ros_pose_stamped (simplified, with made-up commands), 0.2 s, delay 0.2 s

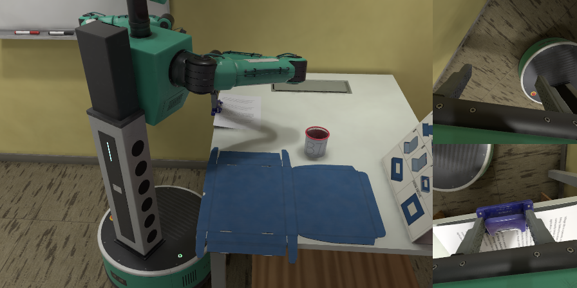R 398 -66 54, 1 0 -100, 86 51 1, 64. L 480 270 129, -1 0 -100, -50 -87 0, 100. Base. Camera -950 -1055 1030, 65 48 -59, 58 -82 -2
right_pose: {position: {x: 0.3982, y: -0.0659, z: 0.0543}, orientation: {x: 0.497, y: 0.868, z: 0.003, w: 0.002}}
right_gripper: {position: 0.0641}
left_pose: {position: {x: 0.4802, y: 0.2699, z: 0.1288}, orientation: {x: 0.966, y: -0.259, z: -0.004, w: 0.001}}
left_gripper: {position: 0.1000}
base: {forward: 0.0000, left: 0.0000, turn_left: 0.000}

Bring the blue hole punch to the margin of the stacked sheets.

right_pose: {position: {x: 0.4116, y: -0.0897, z: 0.0528}, orientation: {x: 0.497, y: 0.868, z: 0.003, w: 0.003}}
right_gripper: {position: 0.0397}
left_pose: {position: {x: 0.4801, y: 0.2701, z: 0.1288}, orientation: {x: 0.966, y: -0.259, z: -0.004, w: 0.001}}
base: {forward: 0.0000, left: 0.0001, turn_left: 0.000}
